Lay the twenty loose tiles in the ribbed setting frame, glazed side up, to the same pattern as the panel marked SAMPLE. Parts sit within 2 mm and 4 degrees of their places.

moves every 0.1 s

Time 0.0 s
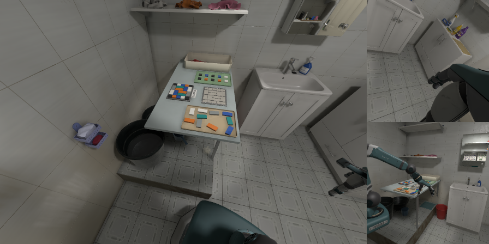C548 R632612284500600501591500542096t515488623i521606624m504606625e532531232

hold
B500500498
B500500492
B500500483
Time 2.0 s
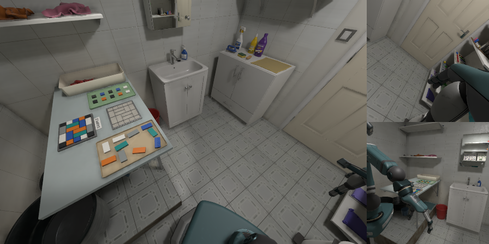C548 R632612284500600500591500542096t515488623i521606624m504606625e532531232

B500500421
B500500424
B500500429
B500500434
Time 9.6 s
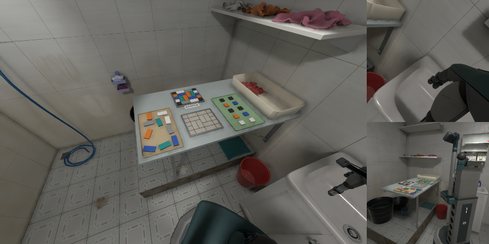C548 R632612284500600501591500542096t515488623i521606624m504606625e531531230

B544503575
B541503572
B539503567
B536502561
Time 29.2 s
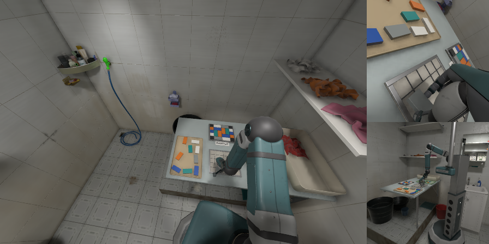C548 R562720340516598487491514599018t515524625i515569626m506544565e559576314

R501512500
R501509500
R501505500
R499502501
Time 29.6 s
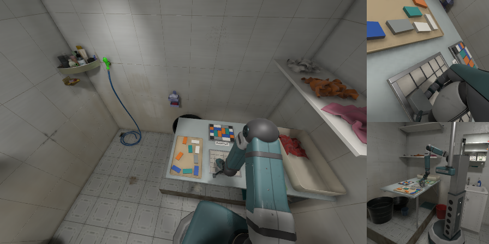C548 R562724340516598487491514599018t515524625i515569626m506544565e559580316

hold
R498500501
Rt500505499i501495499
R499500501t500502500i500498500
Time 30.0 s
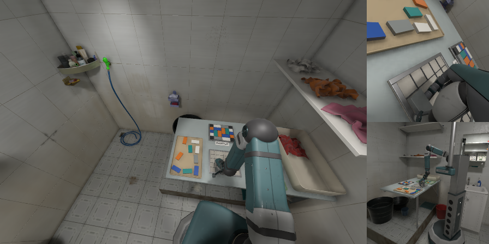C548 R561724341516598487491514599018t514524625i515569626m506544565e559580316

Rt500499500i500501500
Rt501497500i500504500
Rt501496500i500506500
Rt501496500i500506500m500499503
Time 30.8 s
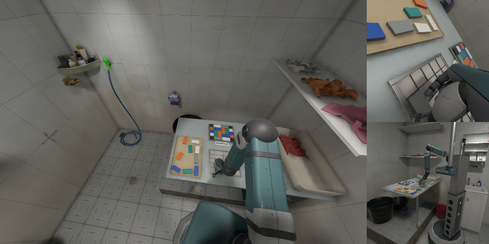C548 R561724341516598488491514599025t515519625i515574625m506543572e559580316

Rm500500502
Ri500502500
hold
R500499500t500498499i500504500
R500494500i499504500
R501489500500501500500t500498500i500502500
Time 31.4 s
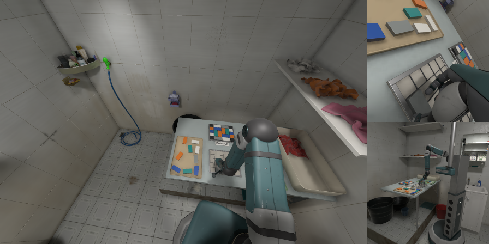C548 R561723341516598488491514599027t515519624i515578625m506543574e558579315

R509488500501502500500i500499500
R520489502501504499500i500498500
R534490504501505498500
R545492505502507497500
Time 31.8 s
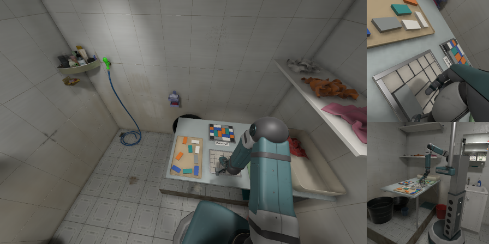C548 R569718342517598488496513599028t515517625i515577625m506543574e564574312

R550494505503508496500
R552495505502507496500
R553496505502507496500
R553497505502507495500
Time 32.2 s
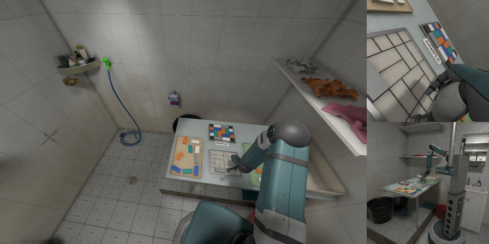C548 R591716344521597489508509599028t515517625i515577625m506543574e576574308

R553499504502506495500
R553499504502505495500
R553500504502505495500
R553501504502505495500
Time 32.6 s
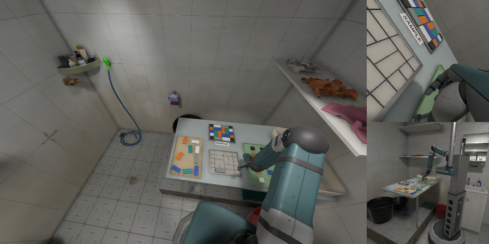C548 R613715347526596490517506598028t515517625i515577625m506543574e587577304

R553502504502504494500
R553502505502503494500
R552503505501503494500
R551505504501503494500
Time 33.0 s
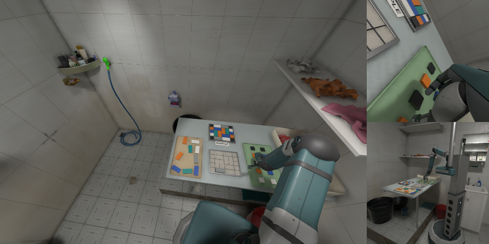C548 R636716349533594490523502597028t515517625i515577625m506543574e596583301

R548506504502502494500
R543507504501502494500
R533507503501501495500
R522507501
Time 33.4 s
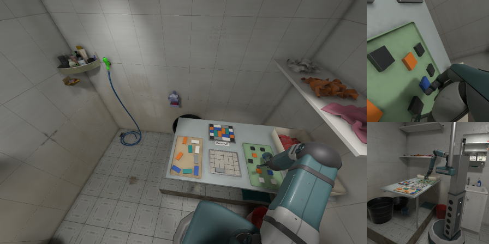C548 R654719350540591490525499597028t515517625i515577625m506543574e603591299

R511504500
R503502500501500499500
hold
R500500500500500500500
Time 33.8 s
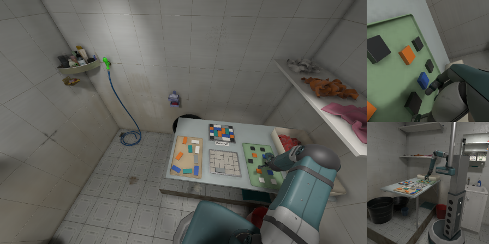C548 R657721350542590491526498597028t515517625i515577625m506543574e604593299

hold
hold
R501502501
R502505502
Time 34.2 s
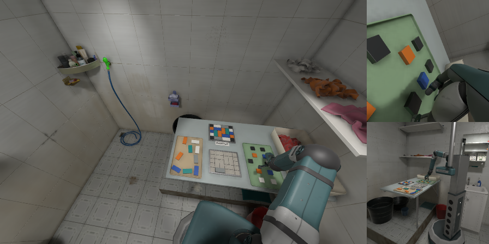C548 R657721351542590491526498597028t515517625i515577625m506543574e604593299

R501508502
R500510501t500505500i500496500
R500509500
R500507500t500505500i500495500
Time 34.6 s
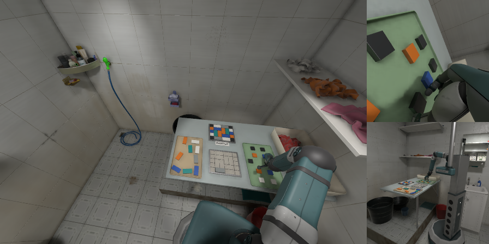C548 R658725351542590491526498597023t515520625i515574625m506543574e605597299

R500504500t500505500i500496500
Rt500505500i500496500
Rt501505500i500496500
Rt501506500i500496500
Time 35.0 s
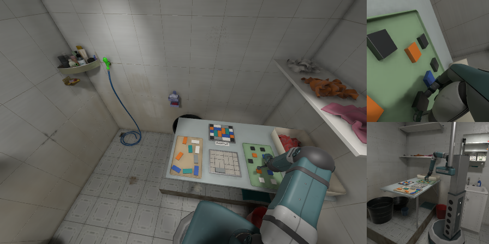C548 R658725351542590490526498597018t514524625i515570625m506543574e605598299

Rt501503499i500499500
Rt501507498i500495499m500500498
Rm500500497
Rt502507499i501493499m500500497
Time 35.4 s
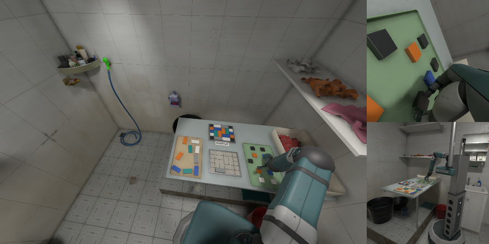C548 R658725351542590490526498597016t514526624i515570625m506544572e605598299

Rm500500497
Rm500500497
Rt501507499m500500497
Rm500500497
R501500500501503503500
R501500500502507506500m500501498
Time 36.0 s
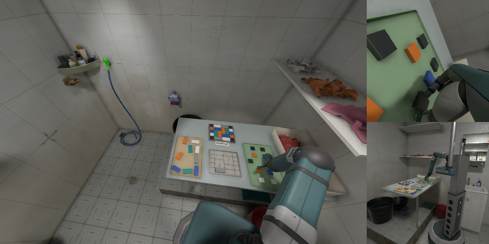C548 R658725351540591490527498596016t514526625i515569626m506544567e605597299

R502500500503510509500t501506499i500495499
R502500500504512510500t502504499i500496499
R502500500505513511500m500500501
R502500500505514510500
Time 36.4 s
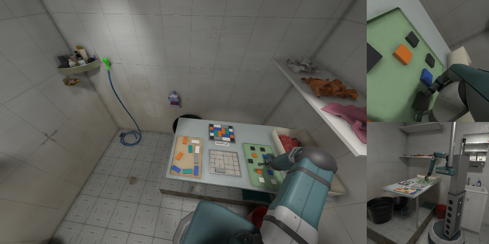C548 R658725351525596490543498590017t514526624i515570625m506545566e606597299

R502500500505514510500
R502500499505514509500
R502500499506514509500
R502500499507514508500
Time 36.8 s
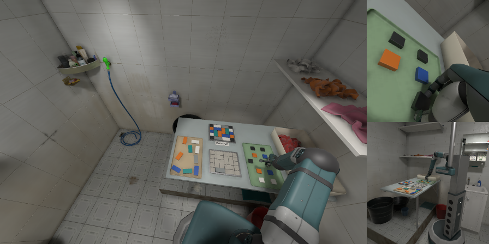C548 R658725351509599495562498579017t515526624i515570625m506544567e607597298

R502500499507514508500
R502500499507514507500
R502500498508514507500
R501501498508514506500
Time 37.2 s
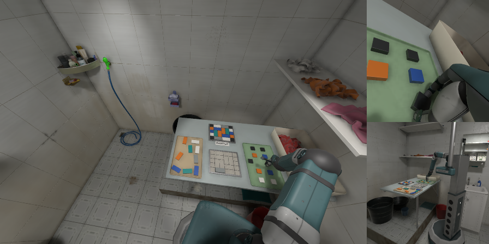C548 R658725351498600505577498564017t515525624i515570625m506544567e608597297

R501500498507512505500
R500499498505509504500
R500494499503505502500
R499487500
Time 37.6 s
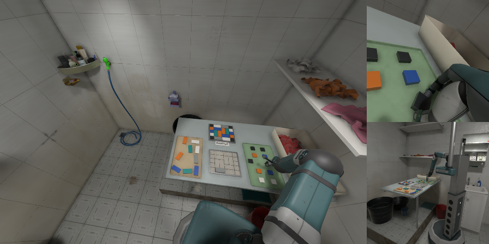C548 R658724351493599514585498552017t515526624i515570625m506544567e608596296

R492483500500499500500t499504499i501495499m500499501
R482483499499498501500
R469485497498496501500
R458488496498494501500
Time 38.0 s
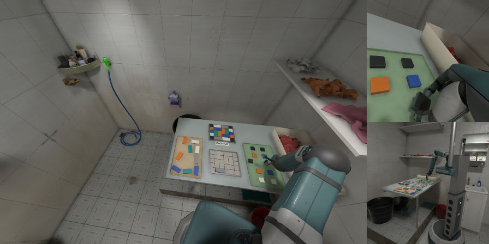C548 R651717350492599513583499555016t514525624i516569625m506543568e604588296

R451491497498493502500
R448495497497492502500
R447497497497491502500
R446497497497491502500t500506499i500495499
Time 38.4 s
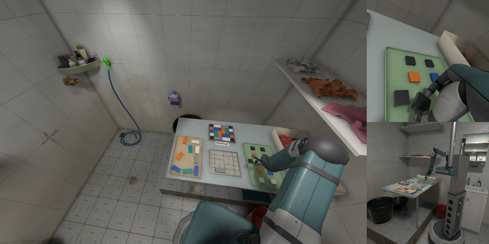C548 R630715348489599509577503564016t514525624i516569625m506543568e596579299

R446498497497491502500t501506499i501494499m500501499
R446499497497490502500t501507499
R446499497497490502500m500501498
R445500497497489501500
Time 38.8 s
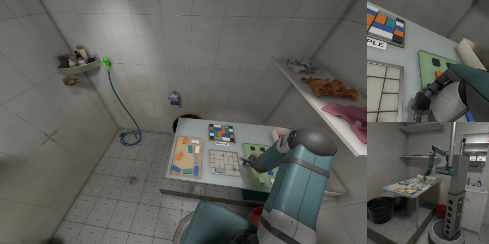C548 R607714346486599503566507574016t514526624i516569625m506544567e587574303

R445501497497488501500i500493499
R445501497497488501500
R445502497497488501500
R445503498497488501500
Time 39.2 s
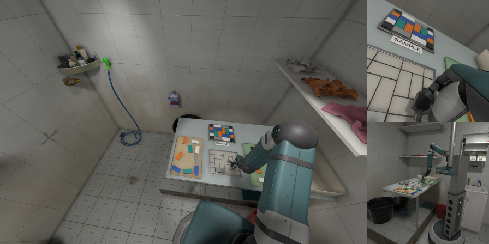C548 R584714344485599496552511585016t514526624i515569626m506544566e575572308

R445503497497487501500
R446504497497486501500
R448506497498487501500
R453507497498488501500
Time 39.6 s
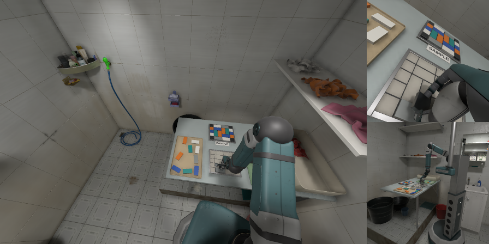C548 R562716343486598489534515593016t514526624i515569626m506544566e562573312

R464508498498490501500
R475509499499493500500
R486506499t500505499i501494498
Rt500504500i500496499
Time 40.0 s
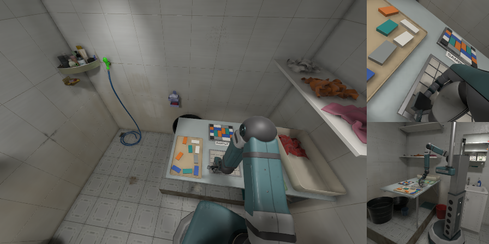C548 R551720342487598486524517596016t514526624i515569626m506544566e554575314

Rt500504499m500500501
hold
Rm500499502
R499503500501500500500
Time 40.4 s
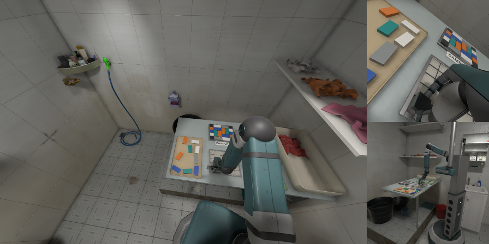C548 R551720342487598486524517596016t514525624i515570625m506544567e554575315

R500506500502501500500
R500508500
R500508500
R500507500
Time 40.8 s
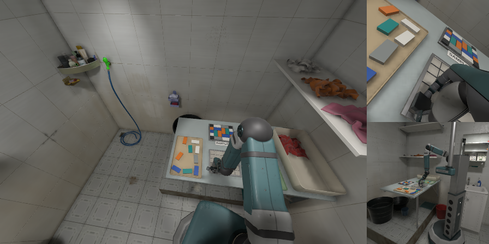C548 R551723342487598488525515596016t514525624i515570625m507543568e554579316

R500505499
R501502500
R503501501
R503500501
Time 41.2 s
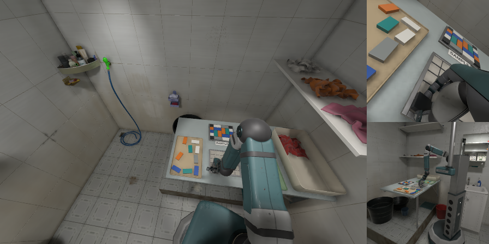C548 R551724342487598488525515596016t514525624i515569625m507543568e554580317

R502500501t500503500
Rt500501500i500499500
Rt500499500i500502500
Rt500498500i500504500
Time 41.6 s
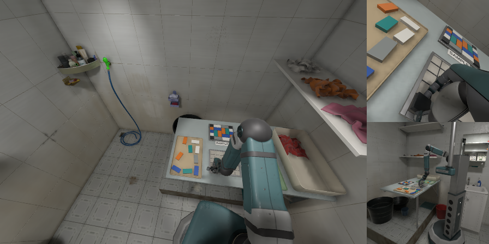C548 R552724342487598488525515596018t514524625i515570625m507543568e555580317

Rt500497500i500504500
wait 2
Rm500500502
hold
Rm500500502
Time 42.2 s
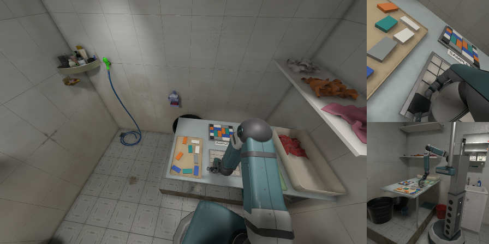C548 R552724342487598488525515596022t514521625i515573625m506543570e555580317

hold
hold
R500494500t501497500i500503500m500500502
R501488500t501496500m500500503
R508487501500500499500
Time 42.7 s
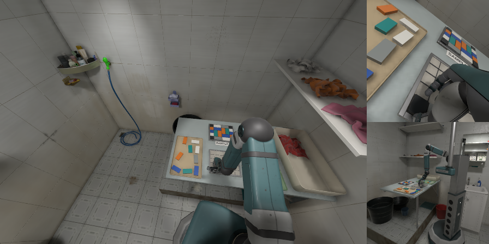C548 R552721342487598488525515596025t515519625i515575625m506543572e555578315

R518488503501500497500m500500502
R530490507501500496500
R539492508501500495500m500500501
R544493509501500494500
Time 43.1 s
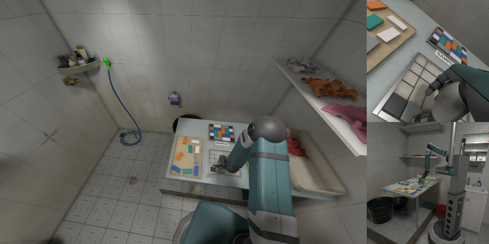C548 R563717345493599489526512596028t515517625i515576625m506543574e562574313

R546494509501499493500
R547496509501499493500
R547498509501499492500
R547499510502498492500
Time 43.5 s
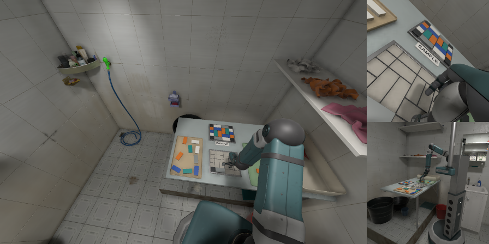C548 R583715349503600491526508596028t515517625i515576625m506543574e572574310

R547500509501498492500
R547501509501498491500
R547502509501497491500
R546504508501497490500
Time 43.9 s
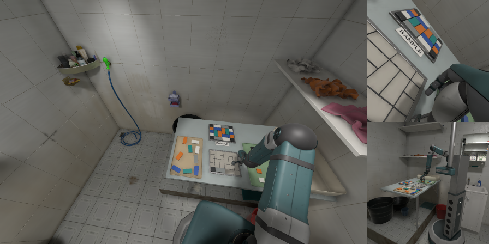C548 R603716353516598492523504597028t515517625i515576625m506543574e582577308

R546505508502497490500
R543506508501497490500
R538507508501497491500
R529508506501497492500
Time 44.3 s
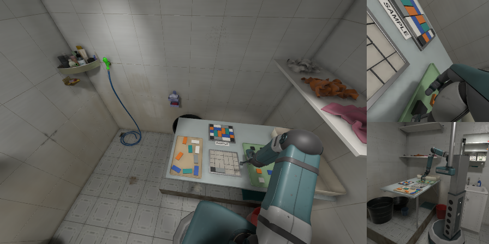C548 R622718357530595495518500598028t515517625i515576625m506543574e589584306

R520507503501498494500
R510504501
hold
hold
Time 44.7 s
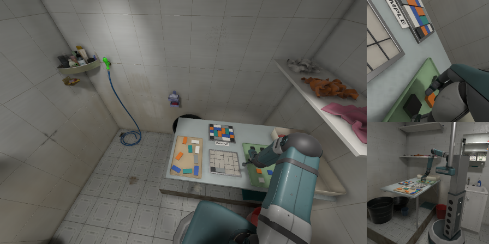C548 R627720358535594496516498599028t515517625i515576625m506543574e592587306

hold
R501507499
R501514498t500506500i500495500
R500513499
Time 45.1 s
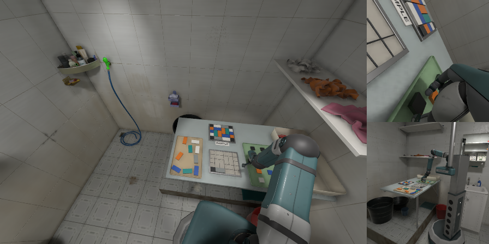C548 R627724357535594496516498599024t515520625i515574625m506543574e592590307

R500508500i500495500
R499504500t500505500i500495500
Rt500505500i500495500
R500501500i500495500
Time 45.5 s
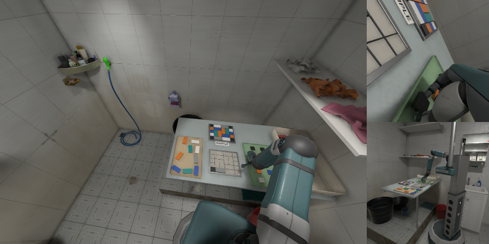C548 R628725358535594496516498599017t514524625i515569626m507543574e593592308

Rt501502500i500499500
Rt501505499i501495499m500500499
Rt501507498i501494498m500500497
Rt501508498i501492498
Rm500500497
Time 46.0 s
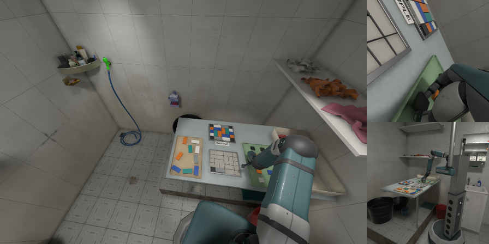C548 R628725357535594496516498599016t514525624i515568625m507543571e593592307

Rm500500497
Rm500500497
hold
R500500500m500500497
R500494500
R499487500t502507499i501494499m500501498
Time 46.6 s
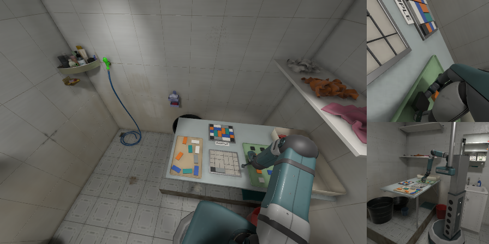C548 R627724357535594496516498599016t514525624i515568625m507543566e593591307

R494482496499500501500t501505499i500495499m500501500
R487480491498500502500m500500501
R476482484496500505500
R466485477494500507500m500500501
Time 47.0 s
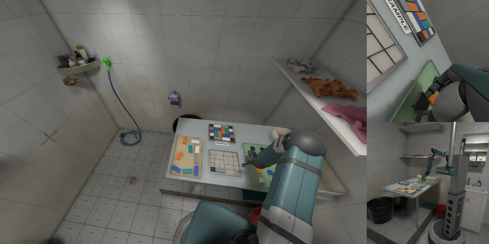C548 R621717353531595493516502599017t515525624i515568625m507544567e589581305

R460491473494500508500
R458498471494500508500
R459504473494500507500
R464509476494500506500t500506499i501494499
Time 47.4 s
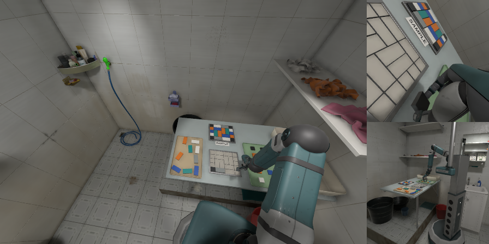C548 R604715342521597485516511598017t515525624i515568625m507544567e583574305

R472511482495500505500t500507499
R481511488496500503500t500508499i501493499m500500499
R490507495t500506499i501494499
R497502499499500501500t500505499i501495499
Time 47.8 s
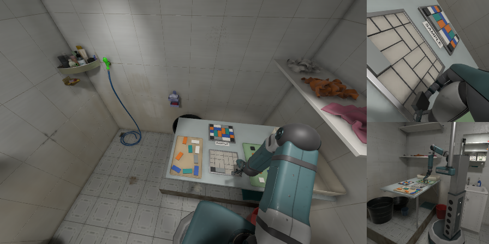C548 R595719336516597481514517597016t515525625i515568625m507544566e581575307

Rm500500501
hold
R500500500501500500500
R499503500502499499500
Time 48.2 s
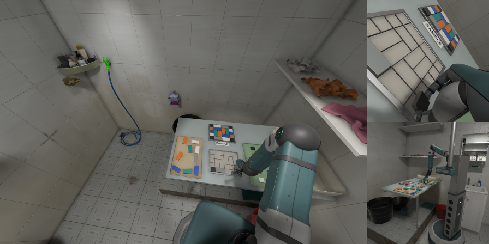C548 R595719336516597481515517597016t515525624i515569625m507544567e581575307

R499506500503498498500
R500508500502498498500
R500508500
R500507500
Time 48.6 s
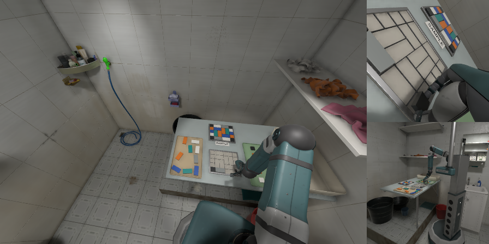C548 R595723336519597483513515598016t515525624i515569625m507544567e581579308

R500505500
R501502500
R502500501
R503500501
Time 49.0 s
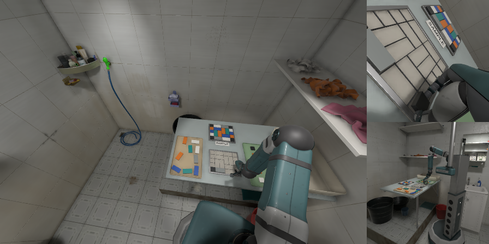C548 R595724336519597483513515598017t515525624i515568625m507544567e582580309

Rt500504499i500496499
Rt500501500i500499500
Rt500499500i500501500
Rt500497500i500504500
